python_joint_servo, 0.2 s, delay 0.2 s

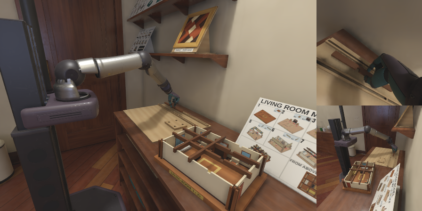R joints -4 81 41 49 94 -38 -116, 763 235 51, 0 0 -100, 100 0 0, 5, tips 15 33 124, 15 61 125, 7 44 63, -10 41 57, -22 41 51. Torso joints 695. Base. Camera 71 -766 460, 46 83 -32, 88 -48 2
arm.servo_j([-0.074, 1.419, 0.721, 0.863, 1.646, -0.667, -2.017])
arm.gripper.move(0.005)
arm.move_thumb(0.015, 0.033, 0.124)
arm.move_index(0.015, 0.061, 0.125)
arm.move_middle(0.007, 0.044, 0.063)
arm.move_ring(-0.010, 0.041, 0.057)
arm.move_little(-0.022, 0.041, 0.051)
torso.move(0.695)
base.move(0.000, 0.000, 0.000)

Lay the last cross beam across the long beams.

arm.servo_j([0.086, 1.212, 0.613, 1.317, 1.434, -0.543, -1.671])
arm.gripper.move(0.000)
arm.move_thumb(0.016, 0.042, 0.122)
arm.move_index(0.017, 0.051, 0.122)
arm.move_middle(0.007, 0.045, 0.062)
arm.move_little(-0.022, 0.042, 0.051)
